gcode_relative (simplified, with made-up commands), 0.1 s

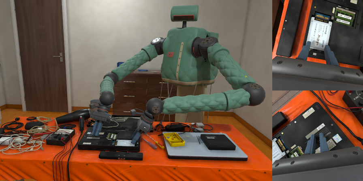R 942 81 45, 50 19 -84, 35 -94 0, 13. L 830 270 48, 35 -34 -87, -70 -72 0, 42. Camera 1463 961 530, -66 -71 -23, -74 68 2

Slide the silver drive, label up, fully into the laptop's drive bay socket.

T1 G91 G1 X0.0 Y0.2 Z0.0
T2 G91 G1 X-1.3 Y1.7 Z-2.9 A-0.5 B-0.5 C-0.4 S41.9
